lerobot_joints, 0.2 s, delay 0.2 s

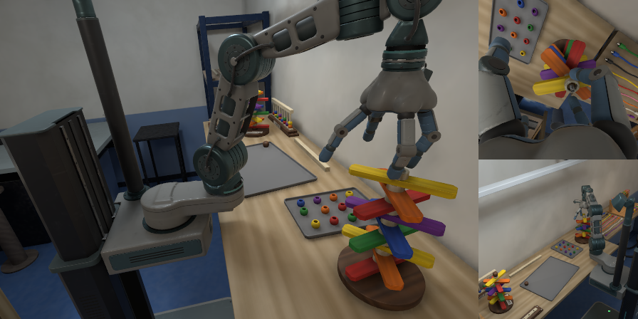R joints 7 33 14 68 -1 98 70, 511 -266 280, 0 0 -100, -33 -94 0, 132, tips 0 -108 149, 42 0 159, 0 43 159, -109 0 148. Torso joints 589. Base. Camera 178 -643 498, 14 90 -42, 98 -19 -8
{"j1.pos": 7.3, "j2.pos": 33.3, "j3.pos": 13.9, "j4.pos": 68.1, "j5.pos": -1.1, "j6.pos": 98.1, "j7.pos": 69.8, "grip.pos": 82, "thumb_x.pos": 0.0, "thumb_y.pos": -108.2, "thumb_z.pos": 148.9, "index_x.pos": 41.6, "index_y.pos": 0.0, "index_z.pos": 159.4, "middle_x.pos": 0.0, "middle_y.pos": 42.6, "middle_z.pos": 159.1, "ring_x.pos": -108.8, "ring_y.pos": 0.0, "ring_z.pos": 148.1, "t1.pos": 588.5, "forward.pos": 0.0, "left.pos": 0.0, "turn_left.pos": 0.0}

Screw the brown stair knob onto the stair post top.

{"j1.pos": 2.5, "j2.pos": 32.3, "j3.pos": 9.0, "j4.pos": 71.9, "j5.pos": -0.7, "j6.pos": 99.1, "j7.pos": 69.4, "grip.pos": 58, "thumb_x.pos": 0.0, "thumb_y.pos": -70.6, "thumb_z.pos": 157.2, "index_x.pos": 40.8, "index_y.pos": 0.0, "index_z.pos": 157.8, "middle_x.pos": 0.0, "middle_y.pos": 40.7, "middle_z.pos": 157.7, "ring_x.pos": -71.8, "ring_y.pos": 0.0, "ring_z.pos": 157.4, "t1.pos": 588.5, "forward.pos": 0.0, "left.pos": 0.0, "turn_left.pos": 0.0}
